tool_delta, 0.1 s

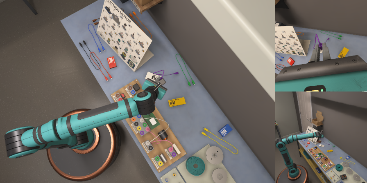R 111 950 287, 40 64 66, 85 0 -52, 11. Base. Camera 1268, -1 97 23, 100 1 0

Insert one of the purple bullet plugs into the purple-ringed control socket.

R422502476494505505489 B500500500
